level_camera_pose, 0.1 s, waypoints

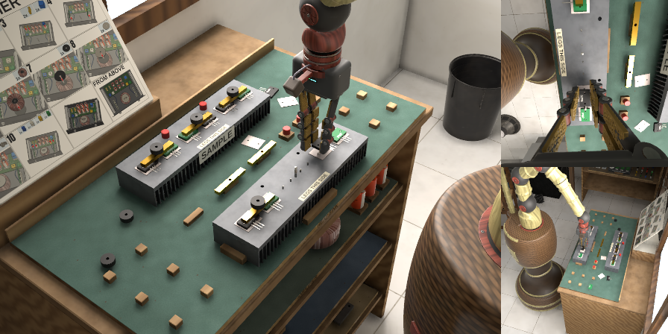R 111 787 951, 1 100 0, -79 0 61, 21. Base. Camera 890, -1 67 74, 100 2 0
R528697488501600500421500561021 B500500500

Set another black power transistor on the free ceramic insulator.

R528698488500600500421500561000
